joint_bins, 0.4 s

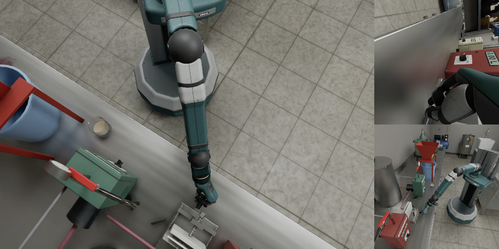R joints 3 77 61 -8 -52, 820 -56 654, 34 -49 -80, 81 58 -1, 0, tips 15 36 125, 22 53 123, 6 37 68. Torso joints 545. Camera 757 -92 1637, -25 6 -97, 22 98 0

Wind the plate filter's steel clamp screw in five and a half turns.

117 153 67 155 141 0 128 129 128 128 128 128 128 127 129 128
